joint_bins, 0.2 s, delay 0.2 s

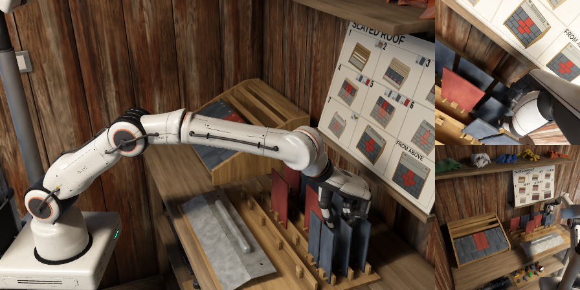R joints 10 45 52 7 62 -59, 856 -42 166, 0 0 -100, 92 39 0, 18, tips 21 47 176, 33 86 178, 9 86 178, -14 57 93, -30 55 84. Torso joints 463. Base. Camera 647 -1070 928, -9 88 -46, 100 8 -4

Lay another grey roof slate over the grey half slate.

128 128 128 128 128 128 18 128 132 128 128 125 128 128 124 128 128 128 128 128 128 128 128 128 128 128
